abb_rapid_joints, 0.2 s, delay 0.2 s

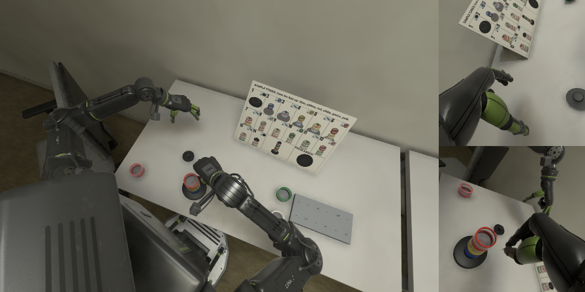R joints 48 25 -61 135 51 -77 19, 297 52 192, 4 15 -99, 30 94 16, 0, tips 15 40 124, 17 50 125, 7 45 63, -10 43 56, -22 42 51. L joints 36 66 -36 110 78 -62 -10, 461 283 156, 1 0 -100, -75 67 0, 93, tips 15 8 124, 24 -101 125, 6 -101 125, -9 -40 66, -21 -39 59. Torso joints 460. Base. Camera 161 -123 877, 35 26 -90, 59 -81 0
T_ROB_R: MoveAbsJ [48.1,25.3,-61.2,134.9,50.7,-76.6,18.8], vmax, fine, tool0;
T_ROB_R: g_MoveTo 0.0;
T_ROB_R: Set_thumb [14.7,39.7,124.3];
T_ROB_R: Set_index [17.0,50.3,125.3];
T_ROB_R: Set_middle [6.7,45.3,62.8];
T_ROB_R: Set_ring [-9.7,43.2,55.6];
T_ROB_R: Set_little [-22.1,41.9,51.0];
T_ROB_L: MoveAbsJ [36.1,65.9,-36.3,109.9,78.1,-61.8,-9.9], vmax, fine, tool0;
T_ROB_L: g_MoveTo 93.5;
T_ROB_L: Set_thumb [15.1,7.5,124.1];
T_ROB_L: Set_index [23.6,-101.1,125.3];
T_ROB_L: Set_middle [6.4,-100.9,125.4];
T_ROB_L: Set_ring [-9.5,-40.2,65.6];
T_ROB_L: Set_little [-21.4,-39.1,59.3];
Set_torso [459.8];
Set_base [0.0,0.0,0.0];

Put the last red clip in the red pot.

T_ROB_R: MoveAbsJ [49.7,16.4,-65.3,130.0,49.8,-75.6,16.4], vmax, fine, tool0;
T_ROB_R: Set_thumb [17.7,51.8,120.3];
T_ROB_R: Set_index [18.6,39.3,121.1];
T_ROB_R: Set_middle [6.7,44.5,63.4];
T_ROB_R: Set_ring [-9.8,43.4,55.4];
T_ROB_R: Set_little [-21.8,42.0,51.1];
T_ROB_L: MoveAbsJ [36.2,65.8,-36.3,110.0,77.9,-61.9,-9.7], vmax, fine, tool0;
T_ROB_L: g_MoveTo 93.7;
T_ROB_L: Set_thumb [15.0,7.7,124.0];
T_ROB_L: Set_index [23.5,-100.9,125.0];
T_ROB_L: Set_middle [6.3,-101.7,125.5];
T_ROB_L: Set_little [-21.2,-39.2,59.3];
Set_base [0.0,-0.2,0.0];
